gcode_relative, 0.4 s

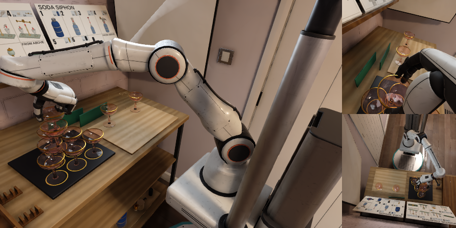R 688 313 229, 37 5 -93, 10 -100 -1, 78, tips 21 14 176, 34 115 178, 9 112 178, -15 61 80, -31 60 72. Base. Camera -103 612 699, 51 -70 -50, -77 -63 11

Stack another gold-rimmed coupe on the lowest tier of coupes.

G91 G1 X-0.2 Y0.2 Z-4.5 A0.0 B0.0 C0.0 S62.7
